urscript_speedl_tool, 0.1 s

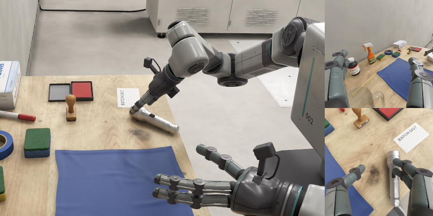R -6 641 1041, -50 82 28, 49 0 87, 59, tips 0 -39 146, 12 38 146, -12 38 146. L 74 431 517, -87 7 49, 49 17 86, 126, tips 0 75 145, 12 -74 147, -12 -74 147. Camera 731, 5 53 85, 100 -8 0

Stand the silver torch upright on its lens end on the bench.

speedl(in_tool([-0.013, 0.017, -0.013, 0.00, 0.00, 0.00]), a=5) # right
rq_move(135) # right
set_thumb([0.000, 0.000, 0.000]) # right
set_index([0.000, 0.000, 0.000]) # right
set_middle([0.000, 0.000, 0.000]) # right
speedl(in_tool([0.000, 0.000, 0.000, 0.00, 0.00, 0.00]), a=5) # left
rq_move(0) # left
set_thumb([0.000, 0.000, 0.000]) # left
set_index([0.000, 0.000, 0.000]) # left
set_middle([0.000, 0.000, 0.000]) # left
